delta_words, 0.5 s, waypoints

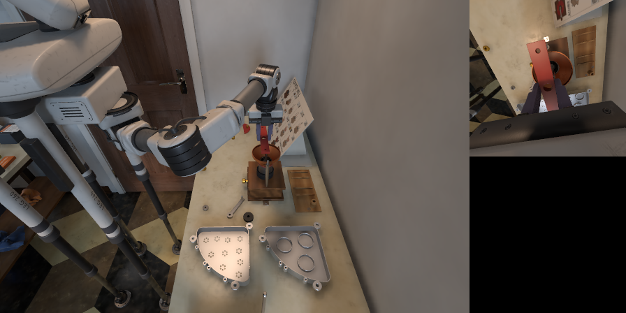R 80 508 665, -1 100 -1, 100 1 -1, 28. Base. Camera 786, -3 67 74, 100 5 0

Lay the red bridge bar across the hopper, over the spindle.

R right 12 down 30 tipaway 0 close 28 B500500500
